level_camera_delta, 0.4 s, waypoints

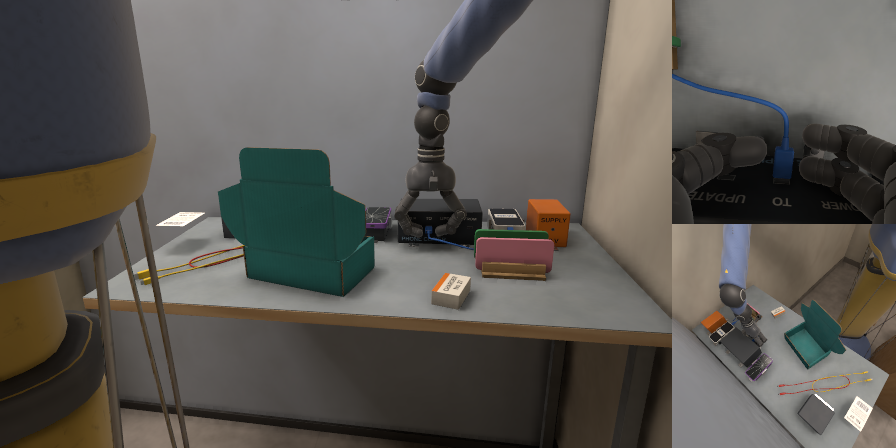R 204 364 1008, -1 100 -1, -99 -1 17, 28, tips 0 -26 158, 15 24 160, -15 24 160. Base. Camera 400, -1 31 95, 100 5 0

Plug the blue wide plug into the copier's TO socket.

R500500498500500500499t500500500i500500500m500500500 B500500500
